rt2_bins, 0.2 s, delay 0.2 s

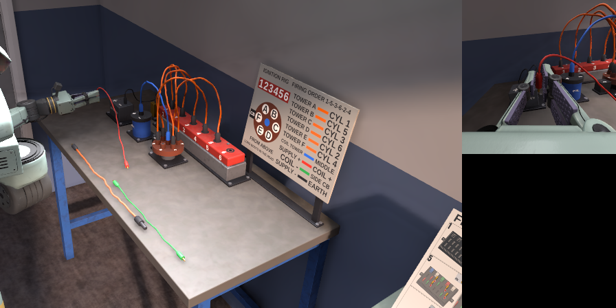R 593 612 152, 99 -2 10, -1 -99 -11, 11. Base. Camera 126 -1114 909, 47 73 -50, 86 -51 7

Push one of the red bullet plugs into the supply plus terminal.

0 155 148 119 121 133 144 255 128 128 128
